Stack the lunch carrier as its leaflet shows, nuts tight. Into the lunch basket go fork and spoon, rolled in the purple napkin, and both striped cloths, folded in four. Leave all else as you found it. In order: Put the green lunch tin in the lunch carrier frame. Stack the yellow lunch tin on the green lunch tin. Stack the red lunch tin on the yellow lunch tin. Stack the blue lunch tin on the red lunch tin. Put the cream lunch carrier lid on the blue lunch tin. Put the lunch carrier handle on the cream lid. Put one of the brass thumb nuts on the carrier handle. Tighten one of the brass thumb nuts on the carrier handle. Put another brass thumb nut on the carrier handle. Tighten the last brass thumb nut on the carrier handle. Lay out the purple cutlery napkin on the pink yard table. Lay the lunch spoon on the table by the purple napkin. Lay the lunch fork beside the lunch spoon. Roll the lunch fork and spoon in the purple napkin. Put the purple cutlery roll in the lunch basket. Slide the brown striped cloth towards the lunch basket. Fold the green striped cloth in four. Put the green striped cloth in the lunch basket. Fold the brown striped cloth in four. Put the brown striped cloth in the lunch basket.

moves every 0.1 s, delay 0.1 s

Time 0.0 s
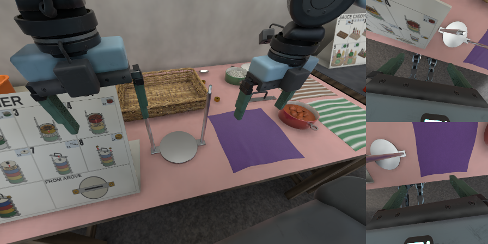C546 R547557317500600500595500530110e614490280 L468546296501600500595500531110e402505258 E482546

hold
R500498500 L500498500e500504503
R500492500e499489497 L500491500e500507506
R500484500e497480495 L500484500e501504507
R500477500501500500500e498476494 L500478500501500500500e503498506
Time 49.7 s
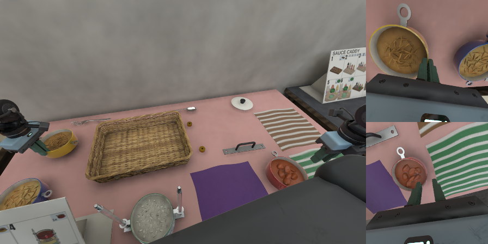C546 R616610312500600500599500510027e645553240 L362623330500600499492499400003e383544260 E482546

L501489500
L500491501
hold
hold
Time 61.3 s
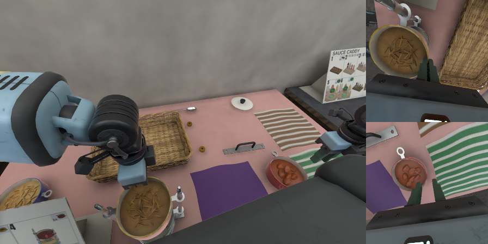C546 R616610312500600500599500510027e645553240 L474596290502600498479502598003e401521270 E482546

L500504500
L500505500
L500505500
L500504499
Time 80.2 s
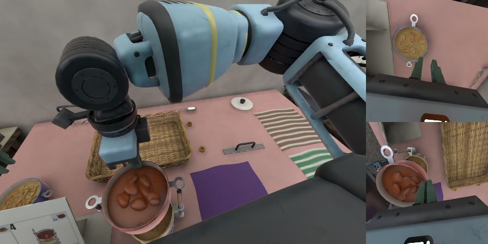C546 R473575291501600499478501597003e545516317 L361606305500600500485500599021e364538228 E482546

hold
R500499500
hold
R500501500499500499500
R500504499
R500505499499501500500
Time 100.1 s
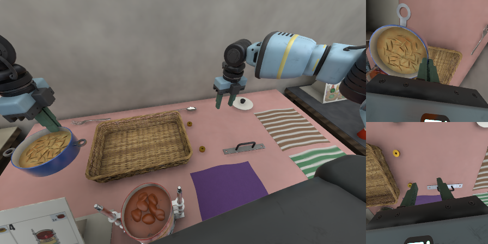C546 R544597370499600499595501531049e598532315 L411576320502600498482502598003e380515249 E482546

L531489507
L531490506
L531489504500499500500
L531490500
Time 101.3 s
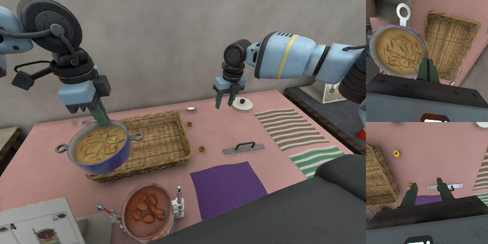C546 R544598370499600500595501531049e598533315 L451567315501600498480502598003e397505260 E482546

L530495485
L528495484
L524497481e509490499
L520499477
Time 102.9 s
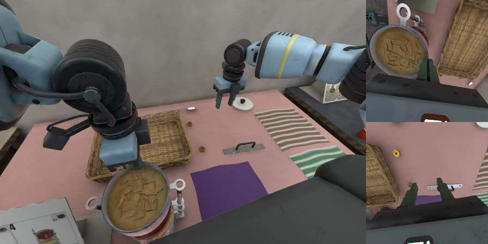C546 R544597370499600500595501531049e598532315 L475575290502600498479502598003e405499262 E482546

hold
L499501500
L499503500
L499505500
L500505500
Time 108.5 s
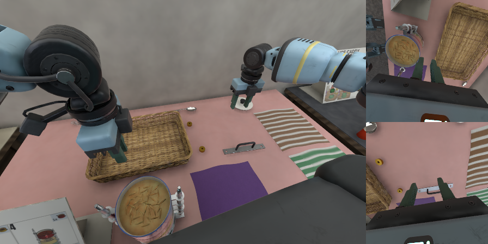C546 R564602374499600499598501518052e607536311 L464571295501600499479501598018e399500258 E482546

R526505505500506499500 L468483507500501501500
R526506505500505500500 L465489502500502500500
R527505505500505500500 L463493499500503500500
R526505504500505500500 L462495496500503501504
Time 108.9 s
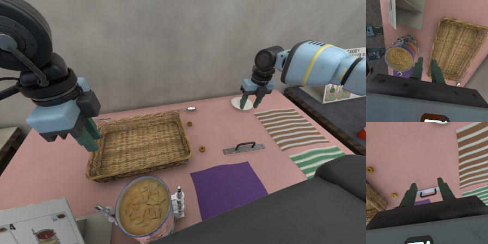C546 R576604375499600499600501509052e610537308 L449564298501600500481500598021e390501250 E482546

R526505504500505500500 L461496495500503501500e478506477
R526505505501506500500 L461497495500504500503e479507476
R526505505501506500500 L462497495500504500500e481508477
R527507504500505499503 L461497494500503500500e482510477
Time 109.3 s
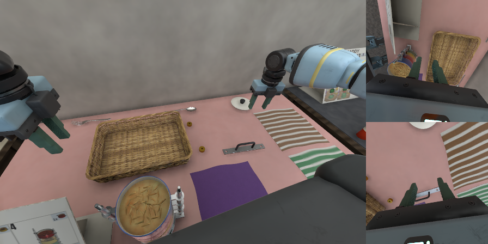C546 R587606378499600500600501501052e614538306 L432563296501600500486500599028e380504240 E482546

R526505505500505500500 L462495495500503500500e483510477
R526506505500505500500 L462496495500503501504e486509479
R523505505500505500500 L466497496500503501500e489507482
R519504503500504499500 L472498496499503500500
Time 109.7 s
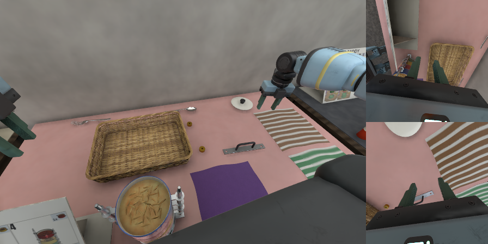C546 R599609379499600500600501493055e615540305 L415561294500600500491500600032e372508230 E482546

R514503502500503499500 L479498497
R511503502500502500500 L485499498500501500500
L492499499
hold
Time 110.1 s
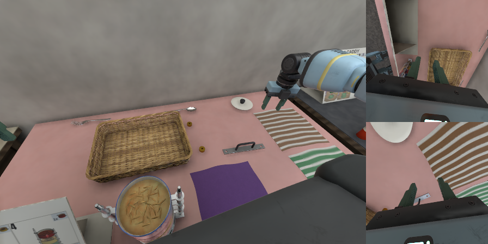C546 R605610380500600500599500489055e615541305 L407560293501600500494500600032e369511225 E482546

R500500500
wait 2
B500497503
B501492507
B502485512
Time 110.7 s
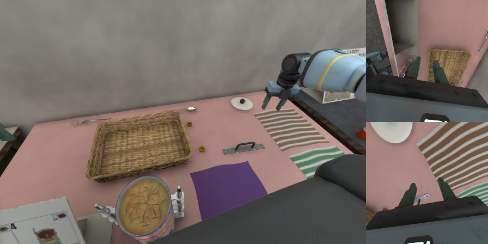C546 R605610381500600500599500489055e615541305 L407560293501600500494500600032e369512225 E482546

B503480517
B504475522
B505471525
B505468527
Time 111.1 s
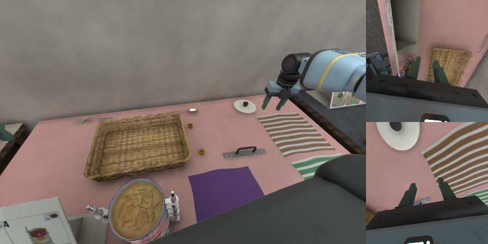C546 R605610381500600500599500489055e615541305 L407560293501600500494500600032e369512225 E482546

B505467529
B505466530
B506465530
B506466529
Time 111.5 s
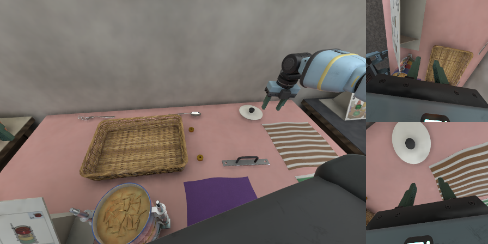C546 R605610381500600500599500489055e615541305 L407560293500600500494500600032e369512225 E482546

B505468528
B504472525
B504476522
B503480517
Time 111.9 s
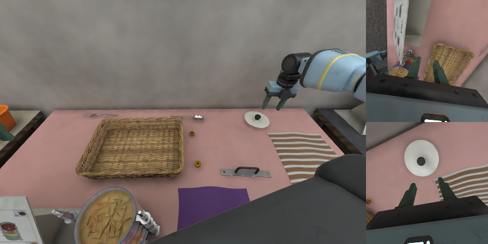C546 R605611380500600500599500489055e614541305 L407560293500600500494500600032e368512225 E482546

B502485513
B501491508
hold
hold
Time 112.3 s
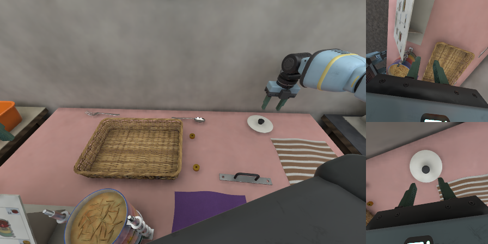C546 R605611380500600500599500489055e614541305 L407560293500600500494500600032e368512225 E482546

hold
hold
hold
R501505501
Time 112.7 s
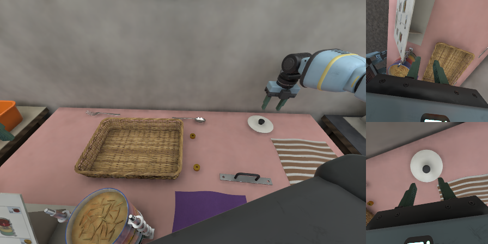C546 R605610380500600500599500489055e615541305 L407560293501600500494500600032e369512225 E482546

R500511502
R500518504
R500523506
R501527505
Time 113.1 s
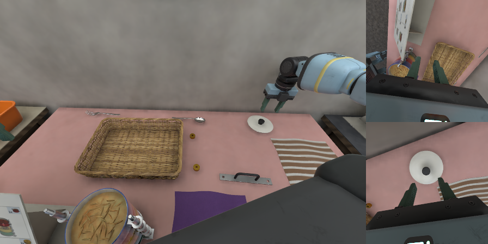C546 R605615382500600500599500489055e613543307 L407560293500600500494500600032e369512225 E482546

R501527505
R500526503
R499525501
R500519500
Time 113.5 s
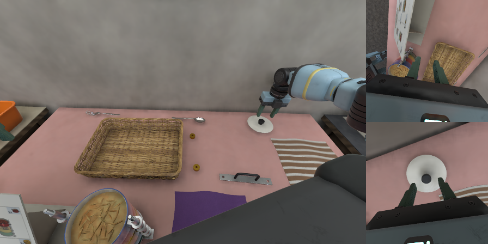C546 R605627383500600500599500489055e609550309 L407560293500600500494500600032e369512225 E482546

R501512500
R501505500
hold
R500500500
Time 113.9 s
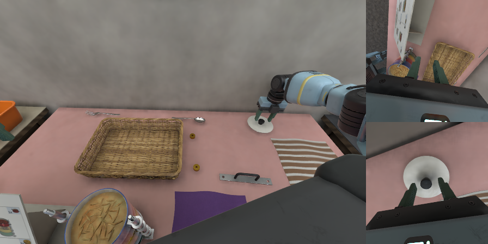C546 R605633383500600500599500489055e607553310 L407560293500600500494500600032e369512225 E482546

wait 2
R500501500
R499503500
R499504500
R500505500
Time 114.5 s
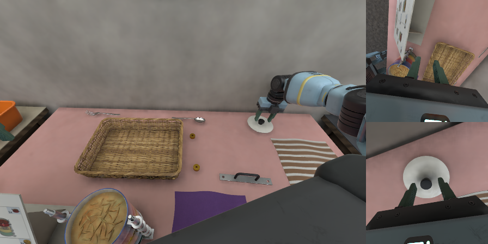C546 R605633383500600500599500489055e607553310 L407560293500600500494500600032e369512225 E482546

R500505500
R499506500
R499506500
R499506500
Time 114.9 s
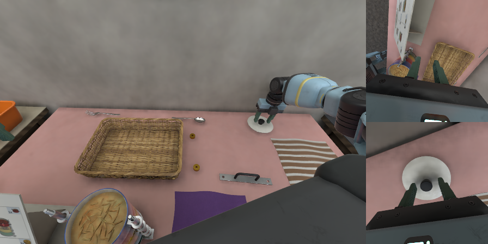C546 R605635383500600500599500489055e606554311 L407560293500600500494500600032e369512225 E482546

R500505500
R500504500
R500503500
R500500500
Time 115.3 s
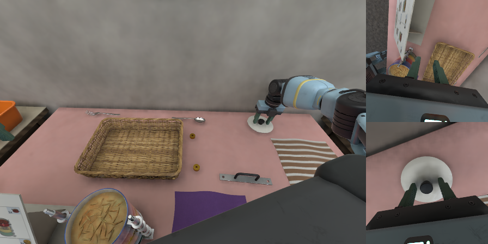C546 R605638383500600500599500489055e605556311 L407560293500600500494500600032e369512225 E482546

hold
R500500500
hold
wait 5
R500500500500500500494
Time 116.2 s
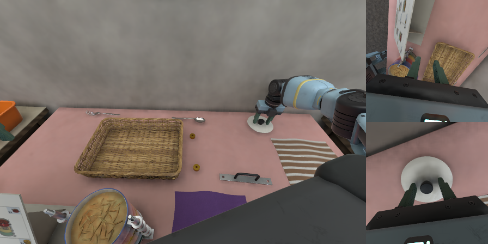C546 R605638383500600500599500489055e605556311 L407560293500600500494500600032e369512225 E482546

hold
R500500500500500500494
R500500500500500500494
R500499500500500500494
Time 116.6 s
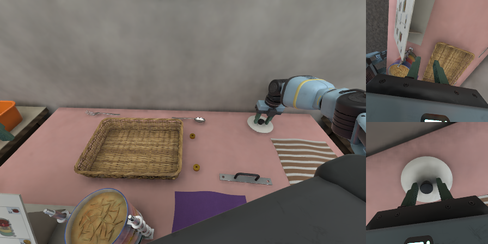C546 R605638383500600500599500489043e605556311 L407560293500600500494500600032e369512225 E482546

R500499500500500500494
R500500500500500500494
R500501500500500500494
R499500500500500500494
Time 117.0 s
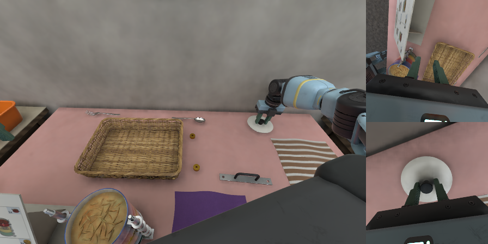C546 R605637383500600500599500489031e605556311 L407560293500600500494500600032e369512225 E482546

R499500500500500500494
hold
hold
R500500500500500500494
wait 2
R500491500
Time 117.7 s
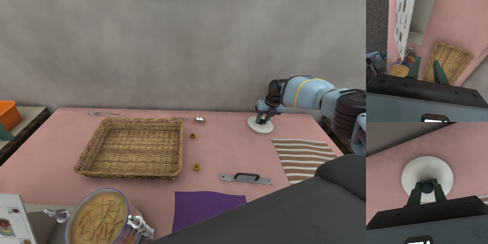C546 R605637383500600500599500489029e605556311 L407560293500600500494500600032e369512225 E482546

R500482500
R500473499
R497468497
R492465493500497500500
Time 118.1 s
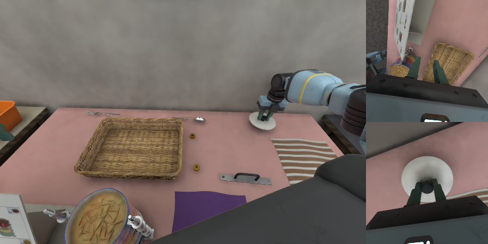C546 R604629383500600500599500489029e608552309 L407560293500600500494500600032e369512225 E482546

R486466488500493500500
R480468483500490500500
R477470480500489500500e515482489
R475472479500489500500e513485489
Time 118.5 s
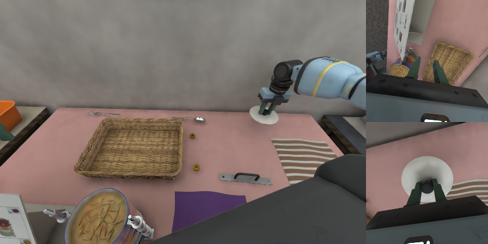C546 R597614377500600500600500501029e616545304 L407560293500600500494500600032e369512225 E482546

R475473479499489500500
R475473479499489500500
R475472479500489500500
R474473478500489500500
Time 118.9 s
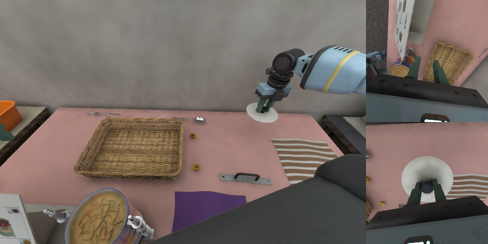C546 R586602368500600500598500517029e621539300 L407560293500600500494500600032e369512225 E482546

R474475478499488500500
R472478478499488501500
R470482478500488501500e499491500
R468485478500487500500
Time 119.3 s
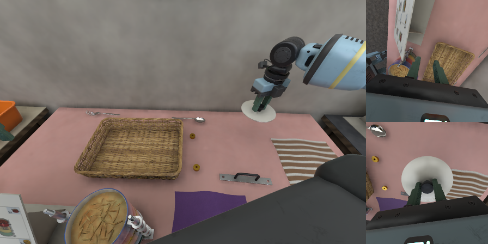C546 R574592358500600500594500535029e623537298 L407560293500600500494500600032e369512225 E482546

R466486477500487500500
R466487477499487500500
R467487478499488500500
R467487477500488500500
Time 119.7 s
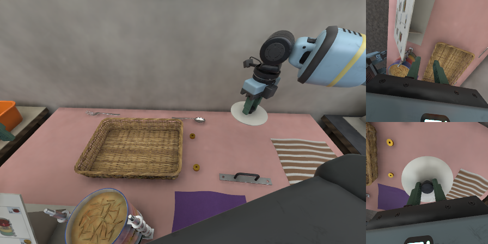C546 R559586349500600500585500552029e620534300 L407561293500600500494500600032e369512225 E482546

R467487477500487500500e488489509
R466487477500487500500
R466487477500487500500
R466487478500487500500
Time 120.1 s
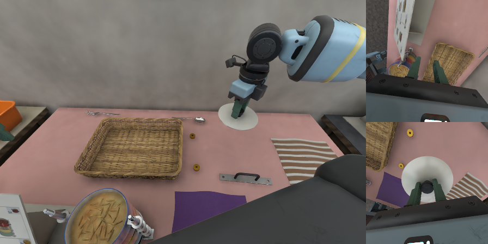C546 R544580338500600501573499568029e615529304 L407560293500600500494500600032e369512225 E482546

R467487477499487500500
R467488477499487501500
R467489477500487501500e477488511
R467490477500487500500e474486511
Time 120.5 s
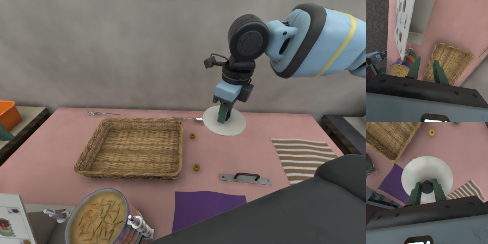C546 R529575328500600500558500581029e606526309 L407560293500600500494500600032e369512225 E482546

R467491475500486500500
R468493475500486500500
R468495475499485500500
R468496475499485500500
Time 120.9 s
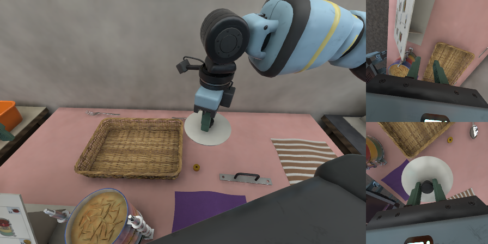C546 R515571318500600500540500592029e594521315 L407560293500600500494500600032e369512225 E482546

R469496475500485500500e468490507
R472496478500487500500
R477496481500489501500
R483497486500492501500
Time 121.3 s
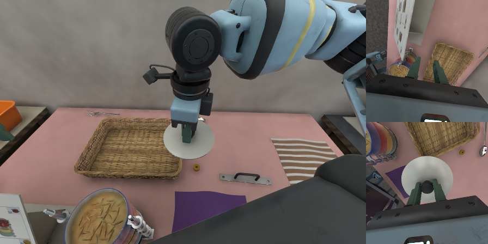C546 R502569307500600500519500598029e579517318 L407560293500600500494500600032e369512225 E482546

R488498490500494500500
R493499495
hold
hold
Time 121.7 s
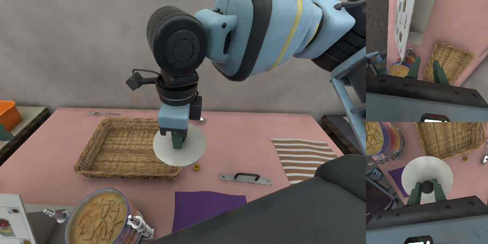C546 R497569303500600500512500599029e573516319 L407560293500600500494500600032e369512225 E482546

hold
hold
hold
B499503500
B497508500
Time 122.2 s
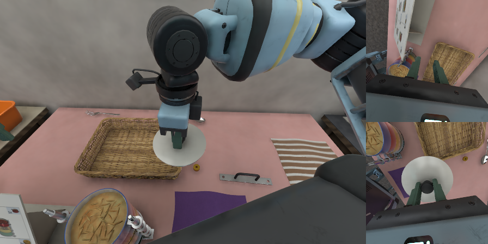C546 R497569303500600500512500599029e573516319 L407560293500600500494500600032e369512225 E482546

B495514500
B493520501
B491525501
B489529501
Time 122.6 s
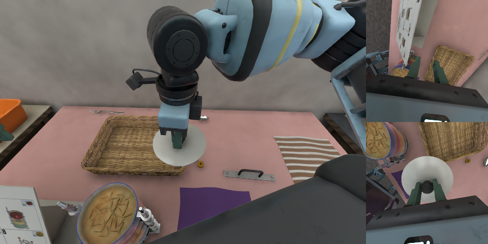C546 R497569303500600500512500599029e574516319 L407560293500600500494500600032e370512226 E482546

B488531500
B488533500
B487535501
B487535501
